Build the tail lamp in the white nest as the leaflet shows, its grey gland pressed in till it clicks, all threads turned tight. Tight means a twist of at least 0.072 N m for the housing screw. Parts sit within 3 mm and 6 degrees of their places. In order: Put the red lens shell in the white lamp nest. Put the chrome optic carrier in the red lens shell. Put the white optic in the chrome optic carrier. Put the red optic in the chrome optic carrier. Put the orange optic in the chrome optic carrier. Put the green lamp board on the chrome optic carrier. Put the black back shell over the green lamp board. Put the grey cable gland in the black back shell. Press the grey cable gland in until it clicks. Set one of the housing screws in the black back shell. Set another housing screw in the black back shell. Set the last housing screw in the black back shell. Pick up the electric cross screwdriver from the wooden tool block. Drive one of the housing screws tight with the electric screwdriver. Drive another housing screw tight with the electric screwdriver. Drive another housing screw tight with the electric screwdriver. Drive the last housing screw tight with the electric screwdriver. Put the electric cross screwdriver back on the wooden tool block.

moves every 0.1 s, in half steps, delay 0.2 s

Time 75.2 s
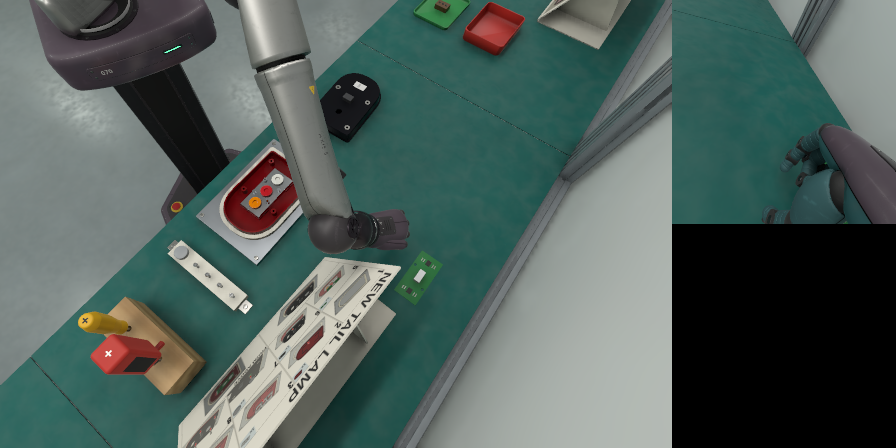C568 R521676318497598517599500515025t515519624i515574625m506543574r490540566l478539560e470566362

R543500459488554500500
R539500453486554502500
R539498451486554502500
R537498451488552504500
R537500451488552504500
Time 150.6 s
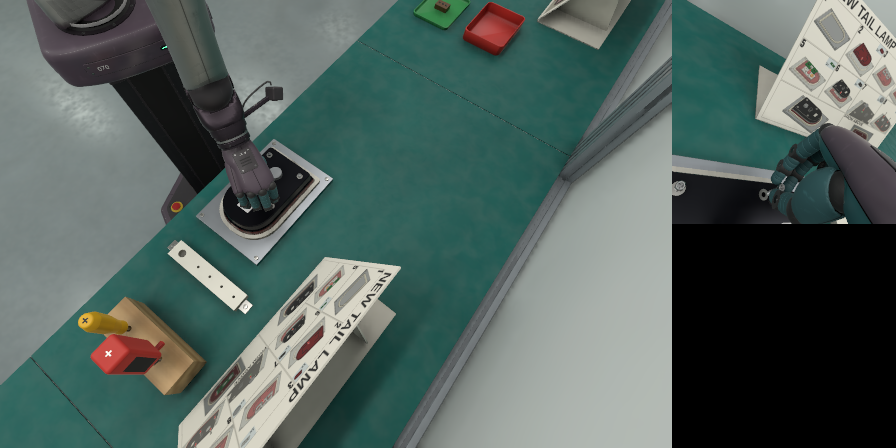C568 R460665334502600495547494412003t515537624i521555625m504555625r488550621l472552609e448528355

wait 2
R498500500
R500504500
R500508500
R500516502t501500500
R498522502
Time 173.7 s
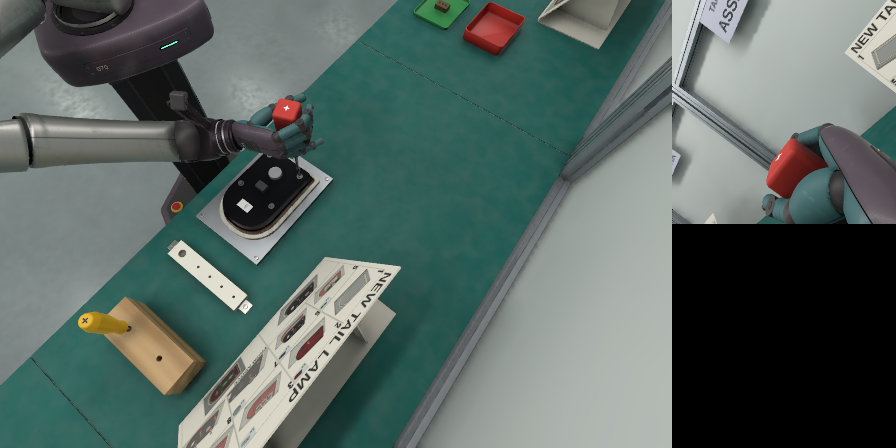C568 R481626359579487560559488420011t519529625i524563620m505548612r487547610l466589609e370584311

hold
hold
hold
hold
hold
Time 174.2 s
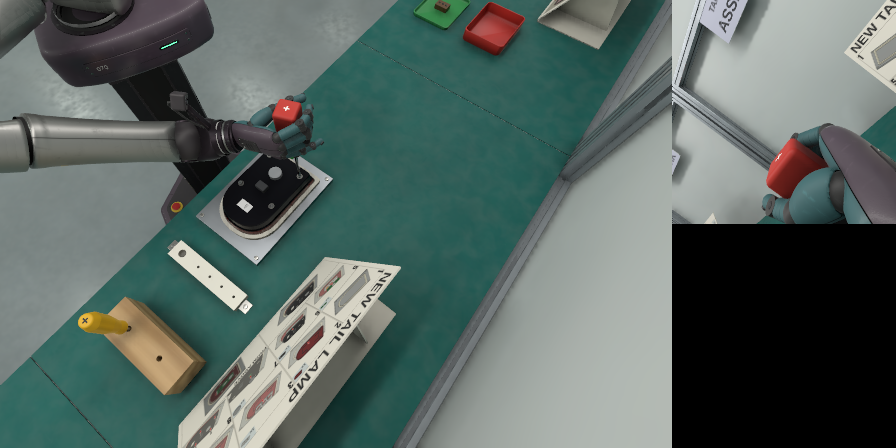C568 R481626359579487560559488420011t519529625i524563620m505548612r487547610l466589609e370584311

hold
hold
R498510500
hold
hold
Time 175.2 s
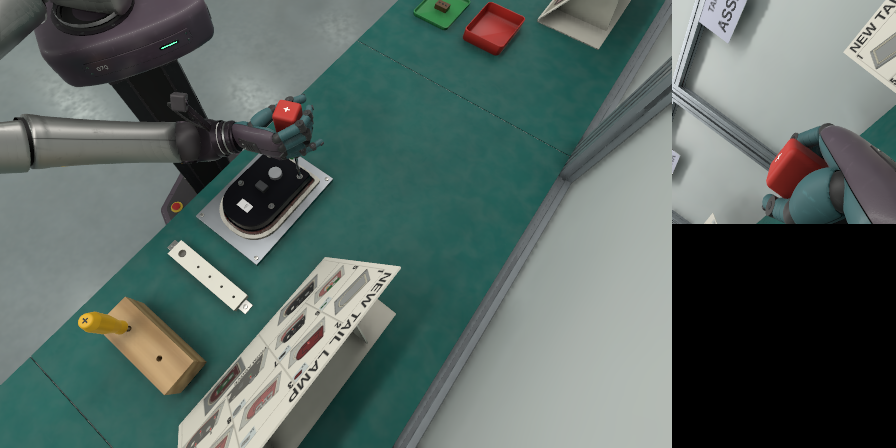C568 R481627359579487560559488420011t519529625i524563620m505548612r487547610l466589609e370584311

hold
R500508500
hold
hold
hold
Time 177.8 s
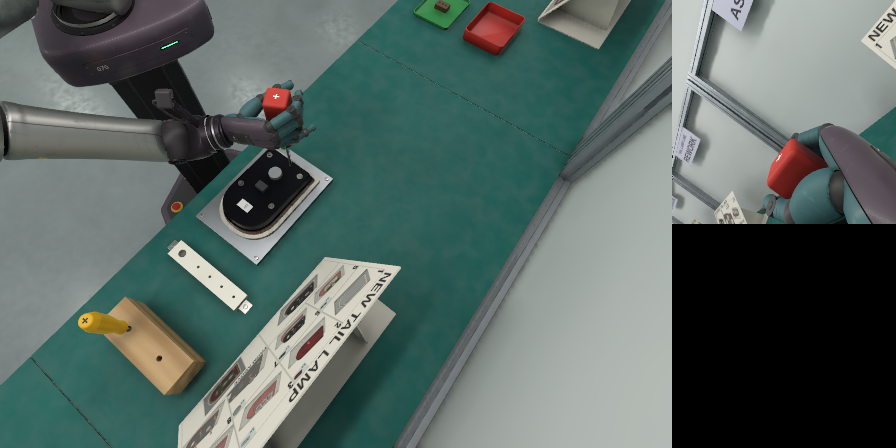C568 R475622364572487569568489427011t518529625i524563620m505548612r487547610l466589609e368575311

R447506543500514500500
R471508525500508500500
hold
hold
hold
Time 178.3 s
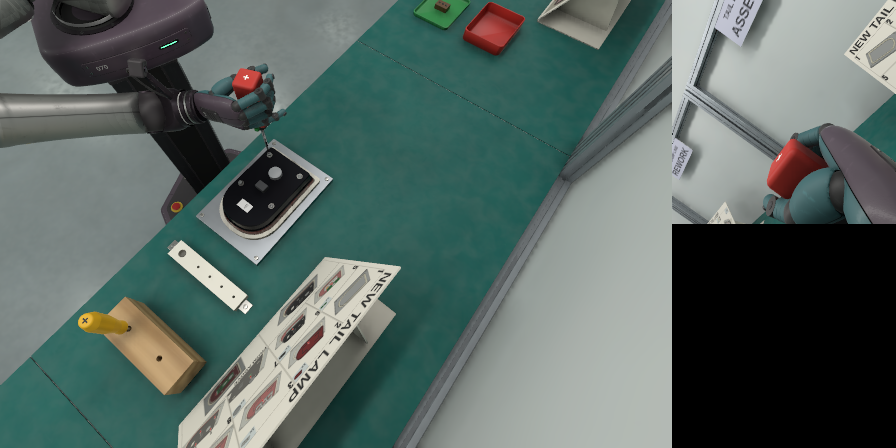C568 R464622372579487560559490420011t518529625i524563620m505548612r487547610l466589609e357583315

R498498502
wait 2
R498500502
R498502502
R498508502498500500500
R498512502
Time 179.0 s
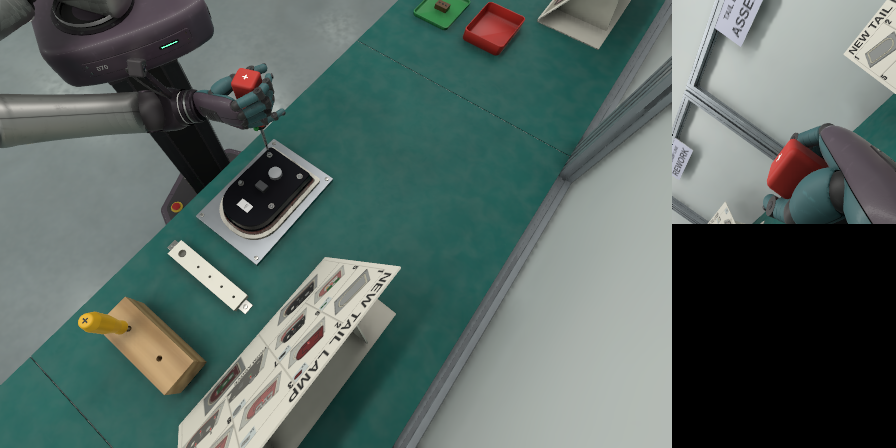C568 R463622373579487560559490420011t518529625i524563620m505548612r487547610l466589609e357583315

R498514502
R498516502
R500516502
R500516502
R500512502
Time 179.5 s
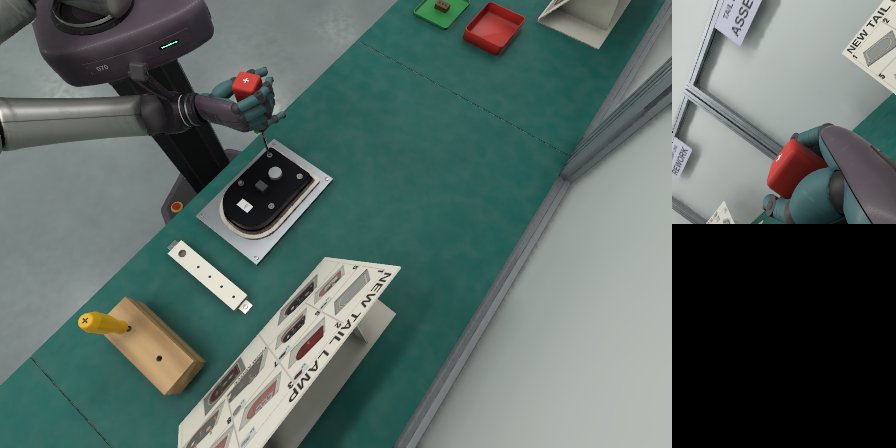C568 R463625373579487560559489420011t518529625i524563620m505548612r487547610l466589609e358586315

R498514502
hold
hold
hold
hold
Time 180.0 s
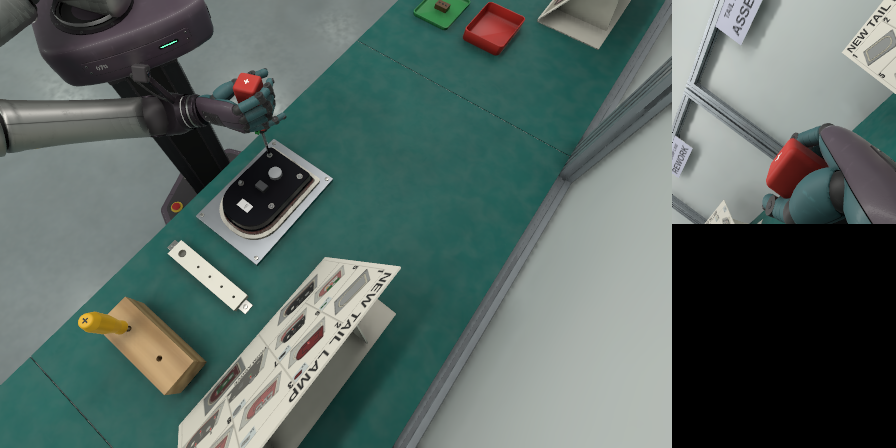C568 R463626373579487560559488420011t519529625i524563620m505548612r487547610l466589609e358586315

R500512498
hold
hold
R498512498
hold
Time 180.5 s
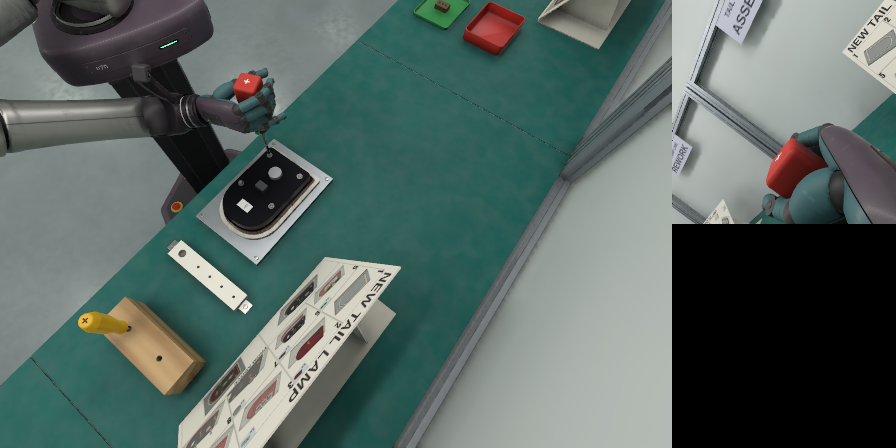C568 R463626373579487560559488420011t519529625i524563620m505548612r487547610l466589609e358586315

R498512498
hold
hold
hold
hold
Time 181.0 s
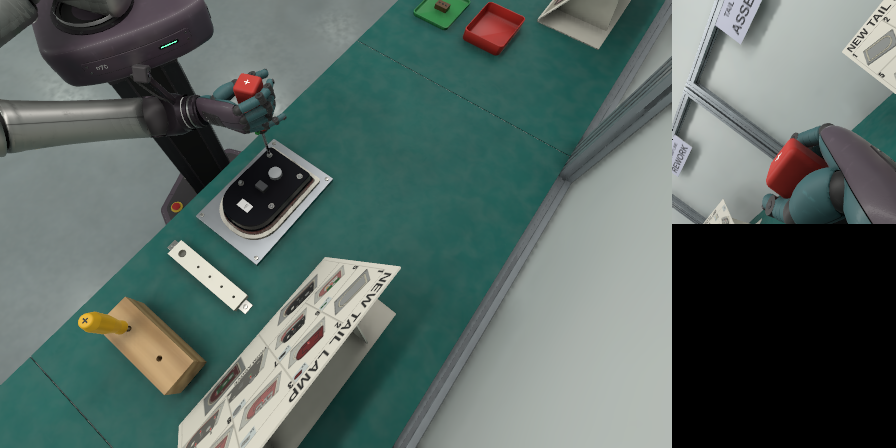C568 R463626373579487560559488420011t519529625i524563620m505548612r487547610l466589609e358586315

hold
R498512500
hold
hold
hold
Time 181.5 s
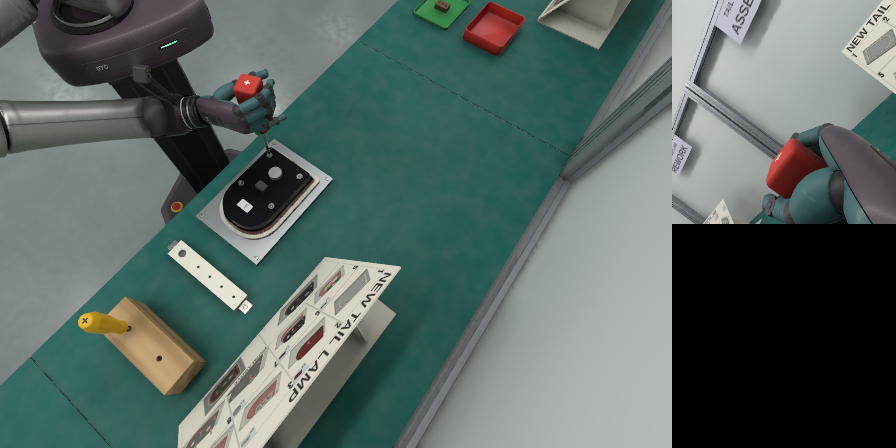C568 R463626373579487560559488420011t519529625i524563620m505548612r487547610l466589609e358586315

hold
R500510498
hold
R500510498
hold
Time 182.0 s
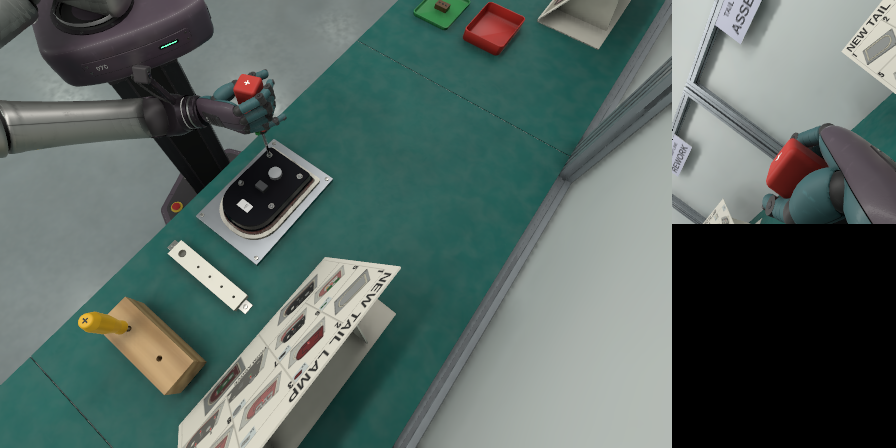C568 R463626373579487560559488420011t519529625i524563620m505548612r487547610l466589609e358587315

hold
hold
hold
hold
hold
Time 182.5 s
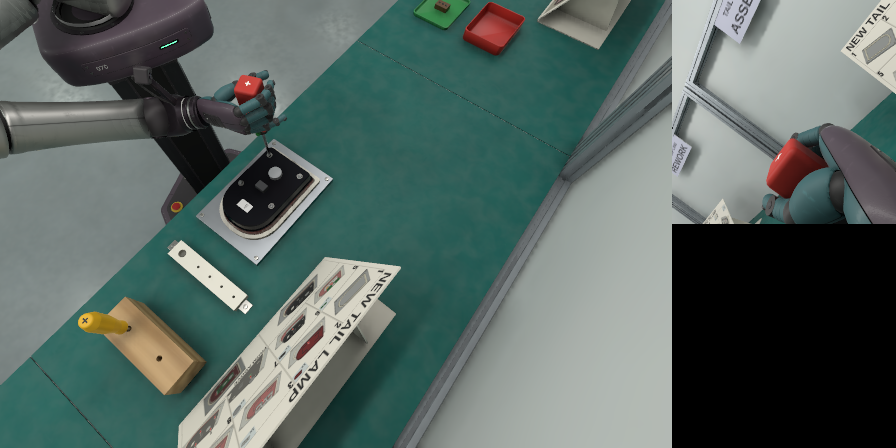C568 R463627373579487560559488420011t519529625i524563620m505548612r487547610l466589609e359587315

hold
hold
hold
R498508500500502500500
R496508500500500500500
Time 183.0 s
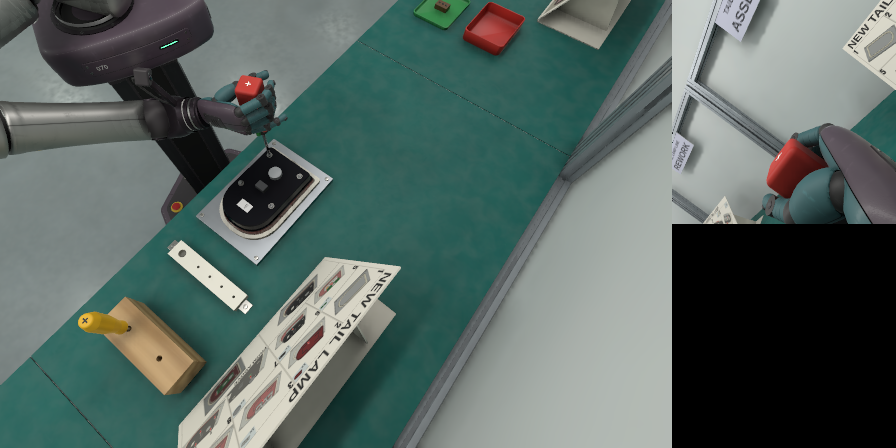C568 R464627373578487562560488421011t519530625i524563620m505548612r487547610l466589609e359586314

R496506502500492500500
R496504502502486502500e512480496
R494500502502480502500
R494494502502478502500
R494484502500482500500
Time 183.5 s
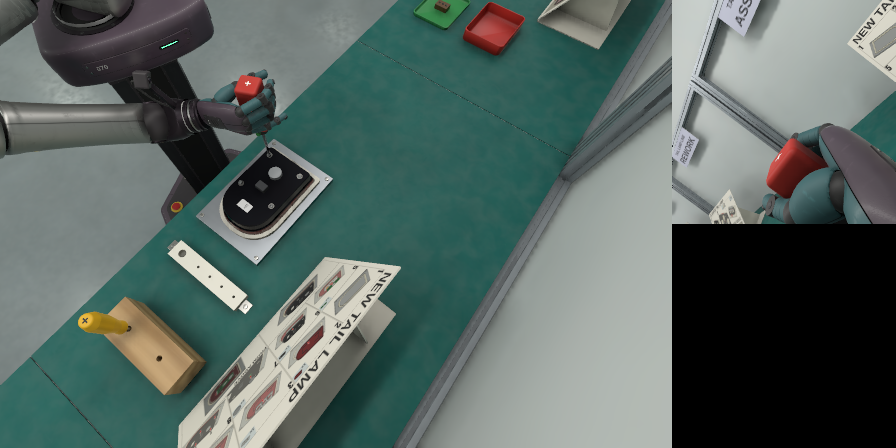C568 R463627373574487566564488424011t519529625i524563620m505548612r487547610l466589609e360584314

R492474498500490500500
R482466484500500500500
R469466465500510500500
R451474439500518500500
R440484421500522500500
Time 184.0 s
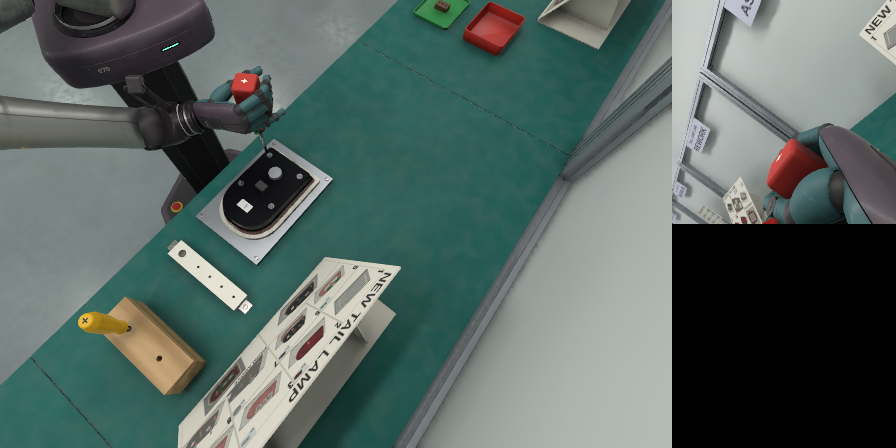C568 R461623372569487571570489430011t518529625i524563620m505548612r487547610l466589609e362575313

R438496417500520500500e443452533
R444502425500518500500
R457508445500514500500
R471508465498510500500
R484506482
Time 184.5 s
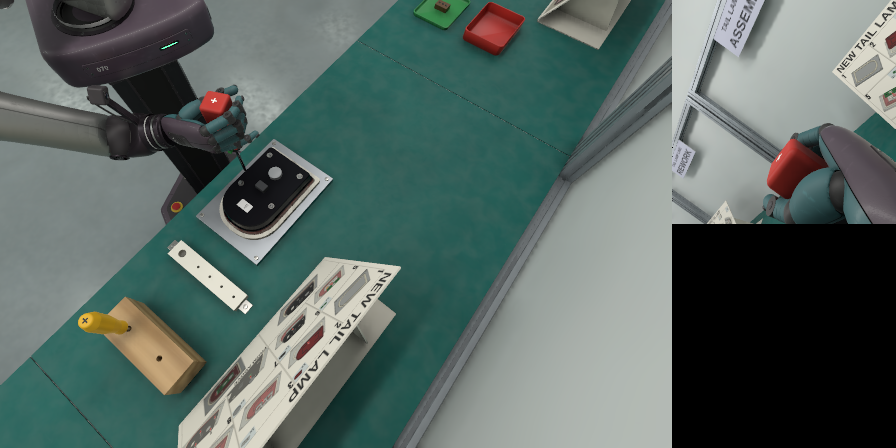C568 R451621358577487562561489421011t518529625i524563620m505548612r487547610l466589609e353565318

hold
hold
hold
hold
R500500502500500500500
R500502504
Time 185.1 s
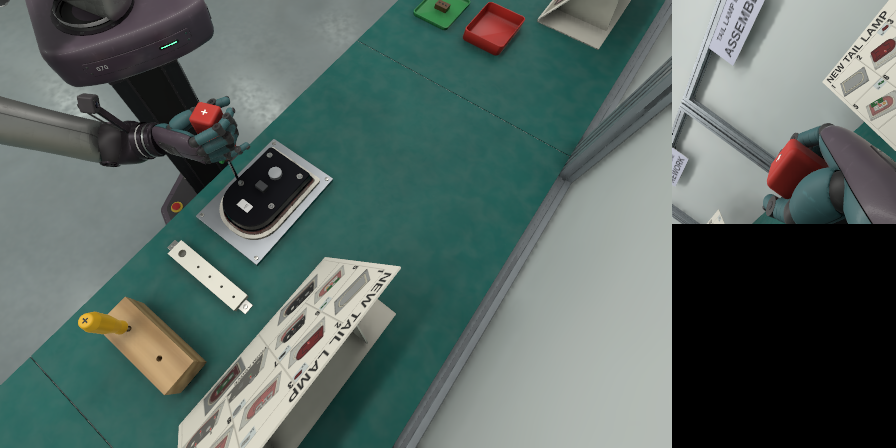C568 R449622354579487559558489420011t518529625i524563620m505548612r487547610l466589609e350564320

R500506504
R500510504502500500500
R500514502
R500516502
R500516502
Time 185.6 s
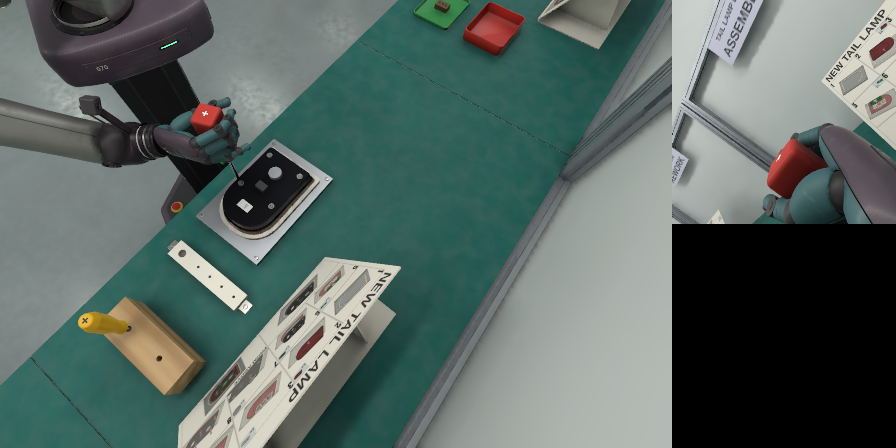C568 R449624354579486559558489419011t518529625i524563620m505548612r487547610l466589609e350565319

R500516502
R500514502
R500514502
hold
hold
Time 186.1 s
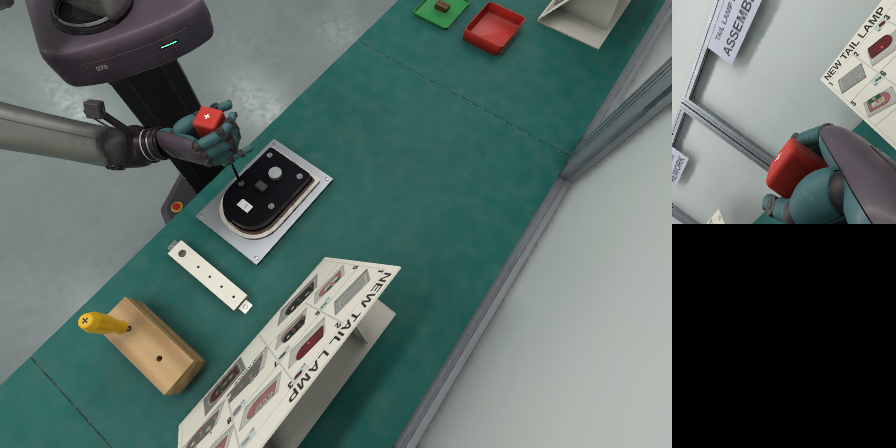C568 R449625354579486559558488420011t519529625i524563620m505548612r487547610l466589609e350568319

hold
hold
R498512498
hold
hold
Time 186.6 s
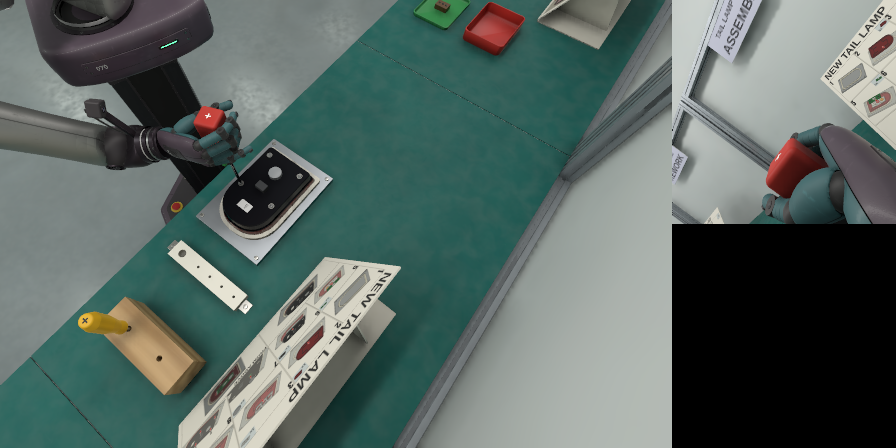C568 R449626354579487560559488420011t519529625i524563620m505548612r487547610l466589609e351567319

R498512500
hold
R498512500
hold
R498512498
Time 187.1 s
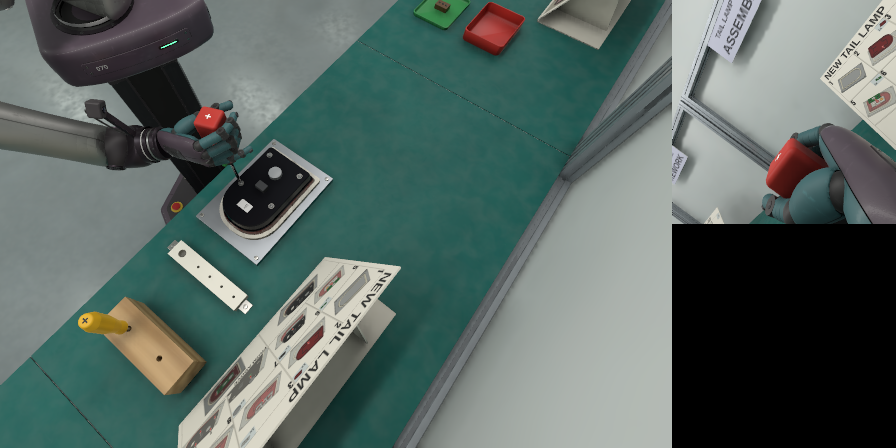C568 R449626354579487560559488420011t519529625i524563620m505548612r487547610l466589609e351568318

hold
hold
hold
hold
hold
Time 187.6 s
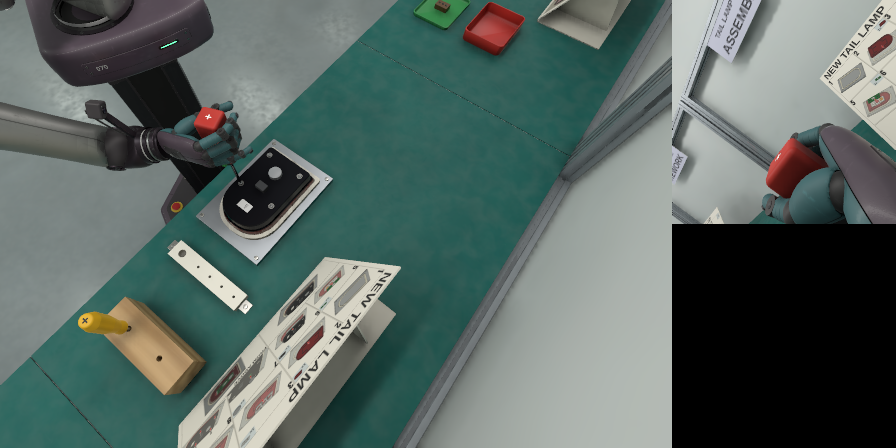C568 R449626354579487560559488420011t519529625i524563620m505548612r487547610l466589609e351568318

hold
R498510500
hold
R498510500
hold
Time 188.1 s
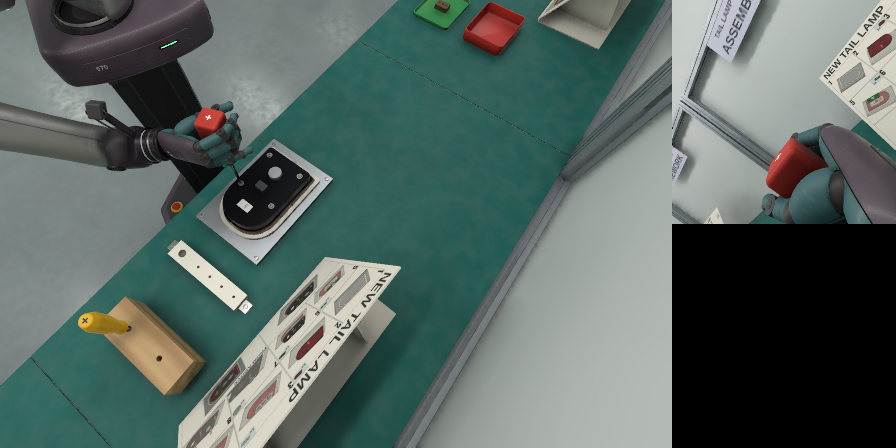C568 R449626354579487560558489420011t519529625i524563620m505548612r487547610l466589609e351568318

hold
R498510500
hold
hold
hold
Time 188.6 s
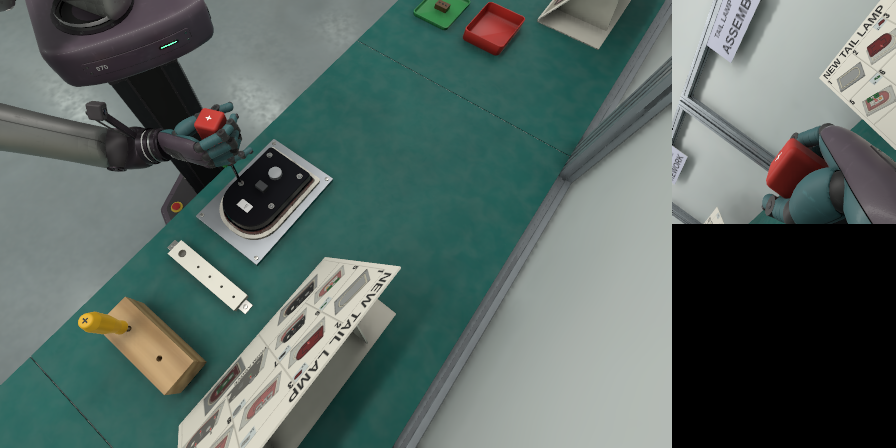C568 R449627354579487560559488420011t519529625i524563620m505548612r487547610l466589609e351568318

hold
hold
hold
hold
hold
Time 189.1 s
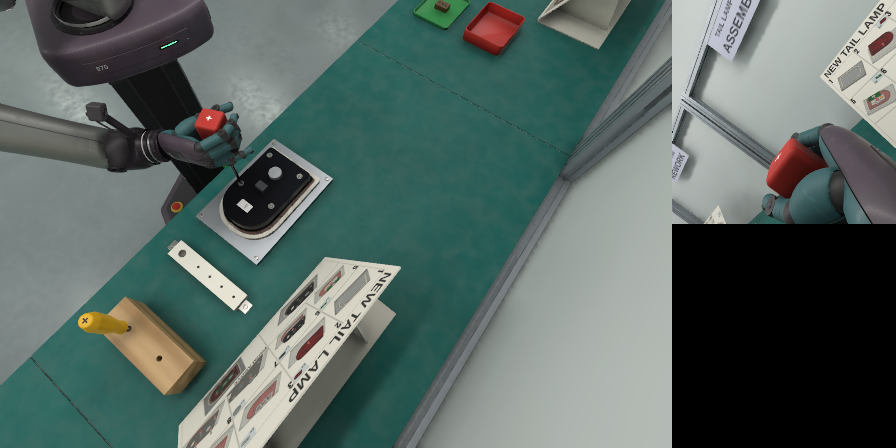C568 R449627354578487561560489420011t519529625i524563620m505548612r487547610l466589609e351568318

hold
R498508500502504500500
R498508500502500500500
R496506502502492500500
R496504502502486500500
R496500504502480500500
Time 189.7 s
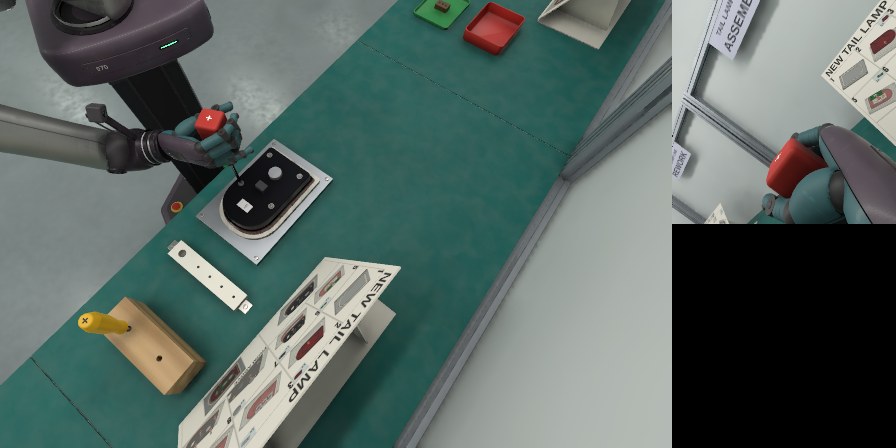C568 R449627355577487563561488422011t519530625i524563620m505548612r487547610l466589609e352567318

R496492504502478500500
R496480504502482500500
R496464504
R496446502500498500500e494448518
R494434496500506500500
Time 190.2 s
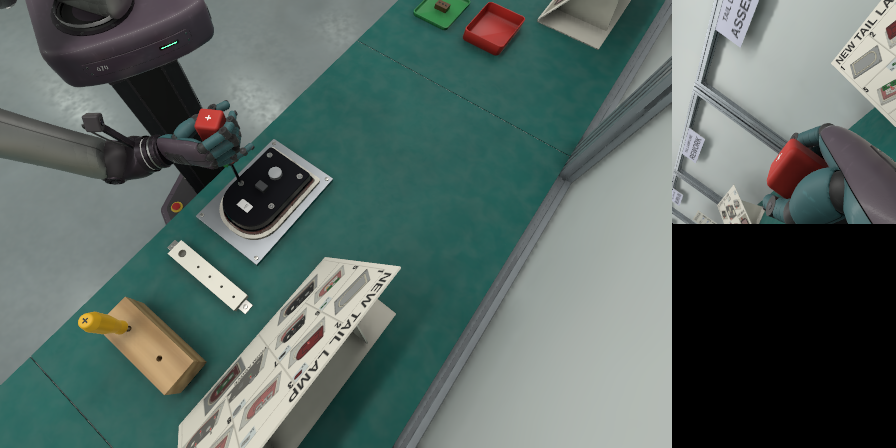C568 R448625355569486571570489430011t519529625i524563620m505548612r487547610l466589609e357562317

R490432478500512500500
R485438456500516500500
R478456426500518500500
R472470399500518500500
R467484375500518500500
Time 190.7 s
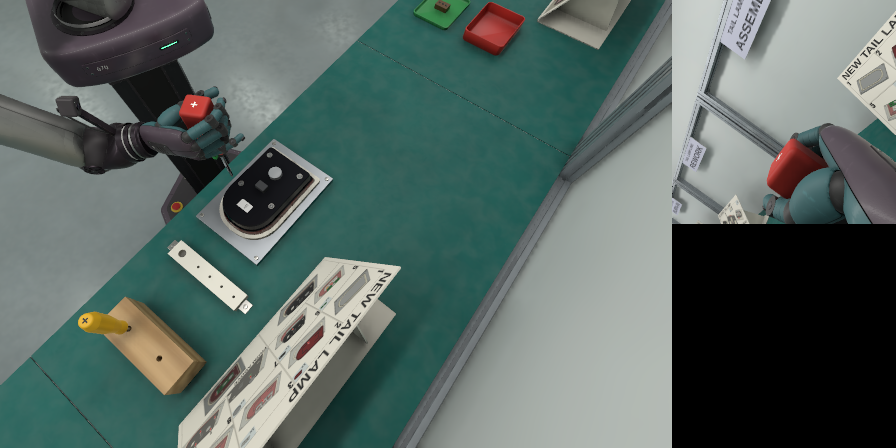C568 R446614351573486567566489426011t519529625i524563620m505548612r487547610l466589609e354552321

R463492363500518500500e486478518
R461496355500520500500
R459498353500520500500
R459498353498520500500
R461496353498520500500
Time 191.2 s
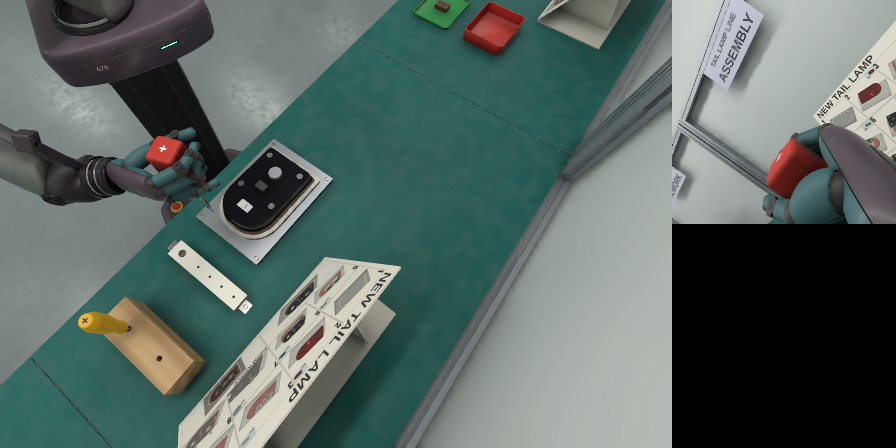C568 R441612326580486558557490419011t519529625i524563620m505548612r487547610l466589609e352544325

R461496353500520500500
R461496355500520500500e496518494
R461498355500520500500e496524492
R461498355500520502500e498530488
R463498353500520502500
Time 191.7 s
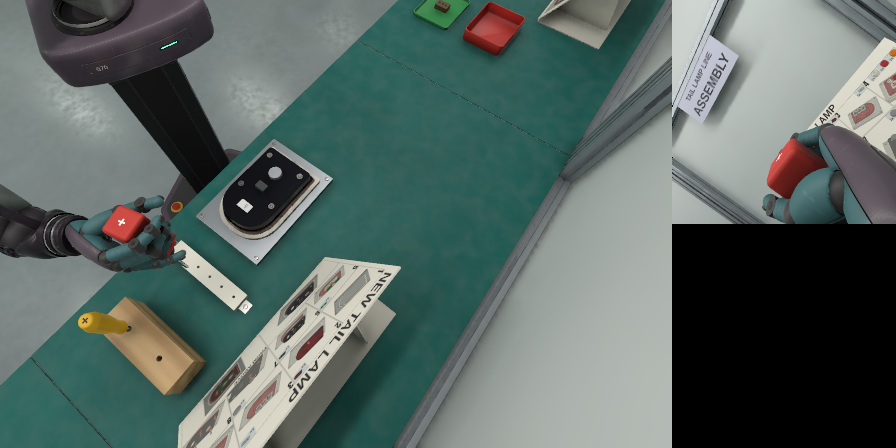C568 R433612294587486547545489412011t519529625i524563620m505548612r487547610l466589609e351547325

R463500357500520502500
R467508369500520500500
R470518387500520500500
R480528416500518500500
R485534444500516502500
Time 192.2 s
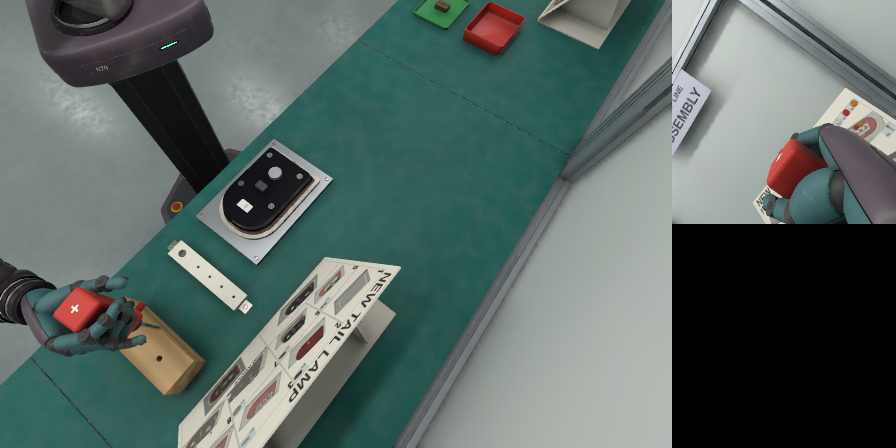C568 R426613267592486535534489407011t519529625i524563620m505548612r487547610l466589609e352554321

R493534470500512502500
R498528488
R500518498
R502508502498504502500
hold
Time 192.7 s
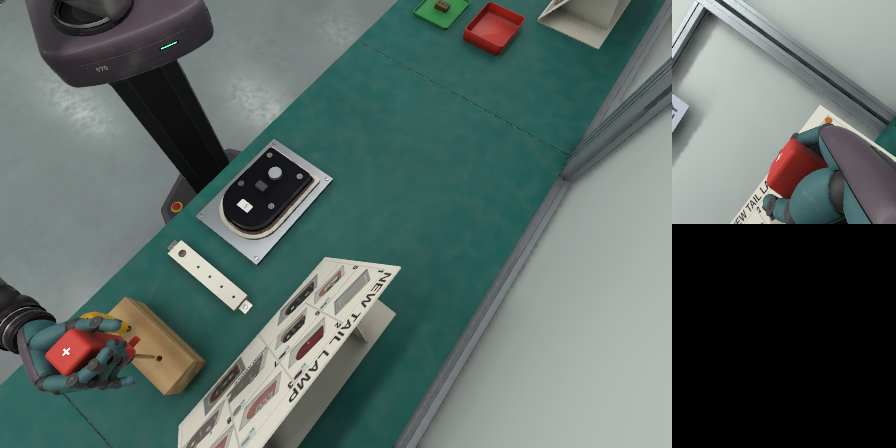C568 R424619259595486529527490404011t519529625i524563620m505548612r487547610l466589609e353560319

hold
R500498502
R500498502500500500500
hold
hold
hold
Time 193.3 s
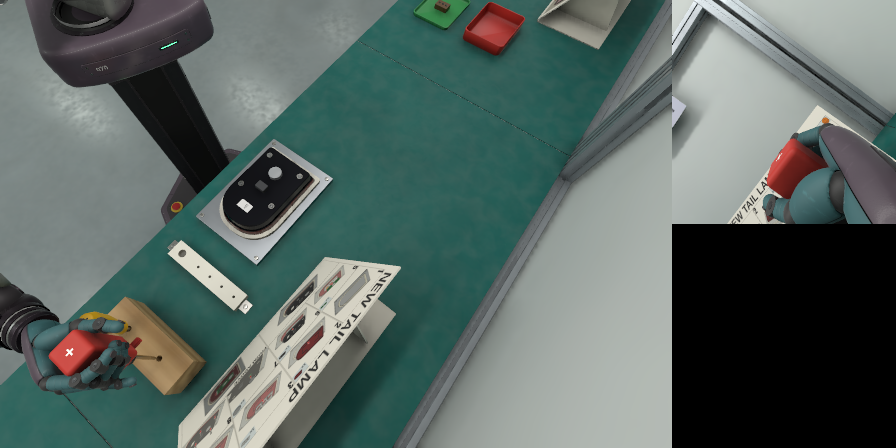C568 R424619259595486527526489404011t519529625i524563620m505548612r487547610l466589609e352561319

R500502504
R500508504
R500518504
R502528502e496530496
R502538502
R500552502
